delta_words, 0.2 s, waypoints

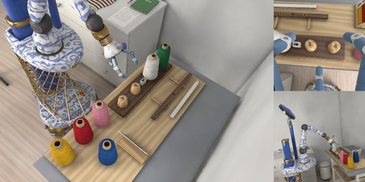R 8 771 663, 57 74 -36, -79 35 -51, 103, tips 0 -60 147, 52 30 147, -52 29 147. Base. Camera 1794, 7 82 57, 100 -8 0

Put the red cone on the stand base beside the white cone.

R left 37 up 4 near 41 cw 7 tipleft 2 open 1t500500500i500500500m499500500 B500500500
